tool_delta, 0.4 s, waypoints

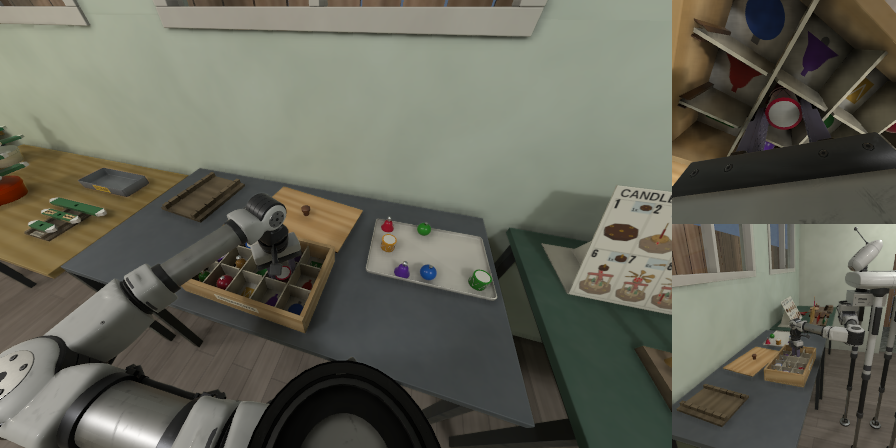R -148 535 354, -1 100 -1, -89 -1 -45, 44. Base. Camera 582, 0 70 72, 100 0 0

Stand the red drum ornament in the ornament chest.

R500500496500500500503 B500500500
